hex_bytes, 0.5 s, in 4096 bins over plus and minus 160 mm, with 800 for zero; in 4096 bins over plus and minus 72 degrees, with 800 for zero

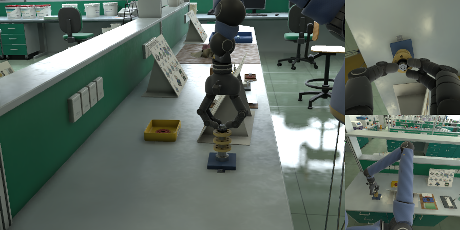R 147 465 1333, 1 100 0, -91 1 41, 17, tips 0 -21 159, 15 20 160, -15 19 160. Camera 590, -1 30 95, 100 3 0

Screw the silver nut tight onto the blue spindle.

7FD80080C7FB7FA7E7F3B8007CD8028007BB8008007A7801
